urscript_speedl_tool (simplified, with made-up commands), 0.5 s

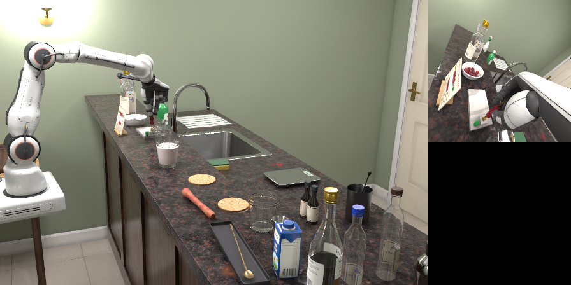R -284 522 2172, 0 99 15, 24 -14 96, 8, tips 22 52 176, 34 84 179, 9 78 177, -15 61 80, -32 60 72. Base. Camera 647, 0 29 96, 100 -1 0

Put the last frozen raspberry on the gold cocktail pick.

speedl(in_tool([0.000, 0.000, 0.000, 0.00, 0.00, 0.00]), a=5)
rq_move(229)
set_thumb([-0.004, -0.017, 0.004])
set_index([0.003, 0.022, 0.007])
set_middle([0.000, 0.006, 0.000])
set_ring([0.000, 0.000, 0.000])
set_little([0.000, 0.000, 0.000])
set_base([0.000, 0.000, 0.000])
